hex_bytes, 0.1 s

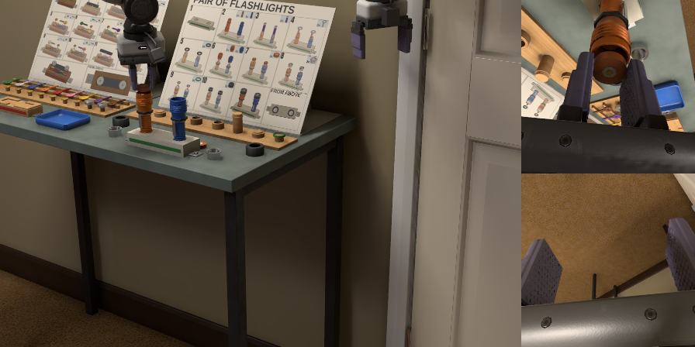R 250 402 1776, 3 100 1, 94 -3 35, 94. L -260 470 1788, -3 99 13, -96 0 -26, 26. Base. Camera 609, 0 36 93, 100 1 0

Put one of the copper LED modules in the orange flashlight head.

800800800800800800000801801810800800800FFF800800800
